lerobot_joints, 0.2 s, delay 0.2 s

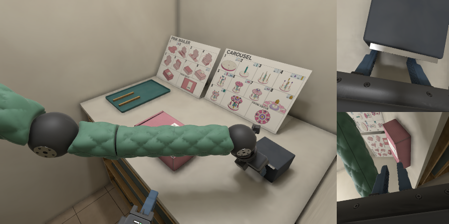R joints -20 32 -20 121 44 -14 74, 540 -144 131, 77 59 -23, -27 -2 -96, 18. L joints 35 -14 -34 52 -3 -59 37, 917 -214 32, 50 -12 -86, -5 -99 11, 60. Torso joints 945. Base. Camera 429 -380 589, 48 66 -58, 80 -60 -3
{"right_j1.pos": -19.9, "right_j2.pos": 31.5, "right_j3.pos": -20.5, "right_j4.pos": 120.9, "right_j5.pos": 43.6, "right_j6.pos": -14.0, "right_j7.pos": 73.9, "right_grip.pos": 17, "left_j1.pos": 35.4, "left_j2.pos": -13.7, "left_j3.pos": -34.0, "left_j4.pos": 51.5, "left_j5.pos": -3.4, "left_j6.pos": -59.3, "left_j7.pos": 37.4, "left_grip.pos": 55, "t1.pos": 944.5, "forward.pos": 0.0, "left.pos": 0.0, "turn_left.pos": 0.0}

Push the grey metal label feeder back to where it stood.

{"right_j1.pos": -20.0, "right_j2.pos": 31.5, "right_j3.pos": -20.4, "right_j4.pos": 121.0, "right_j5.pos": 43.6, "right_j6.pos": -14.0, "right_j7.pos": 73.9, "right_grip.pos": 17, "left_j1.pos": 42.8, "left_j2.pos": -15.5, "left_j3.pos": -36.8, "left_j4.pos": 39.8, "left_j5.pos": -2.6, "left_j6.pos": -55.1, "left_j7.pos": 44.9, "left_grip.pos": 55, "t1.pos": 944.3, "forward.pos": 0.1, "left.pos": 0.0, "turn_left.pos": 0.0}
